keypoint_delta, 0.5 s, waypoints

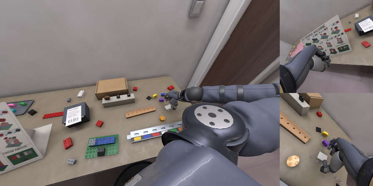R 196 504 382, 0 100 0, -40 0 92, 27, tips 16 18 106, 16 76 108, 6 43 74, -10 40 66, -22 39 59. L -499 284 -64, 0 100 0, 67 0 -74, 0, tips 15 -41 124, 23 -50 125, 6 -49 125, -10 -41 60, -22 -40 55. Base. Head -42 46. Camera 550, 0 72 70, 100 0 0

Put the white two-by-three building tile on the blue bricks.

R501551501498499505502499496t500500500i500500500m500500500r500500500l500500500 L500500500t500498499i500501500m500501499r500500499l501500499 B500500500
